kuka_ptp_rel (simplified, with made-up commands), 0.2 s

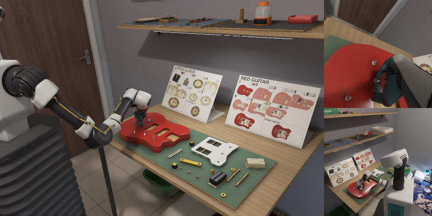R joints 17 31 95 57 -81 -40, 504 -309 837, 0 0 -100, 71 71 0, 9, tips 15 27 106, 19 56 109, 7 45 63, -10 43 56, -22 41 50. Torso joints 348. Base. Camera -559 -1006 1504, 81 41 -41, 42 -90 -8

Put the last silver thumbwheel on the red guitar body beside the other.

PTP_REL {A1 -4.93, A2 -4.26, A3 6.68, A4 -18.17, A5 4.70, A6 24.04}
GRIP(0.0)
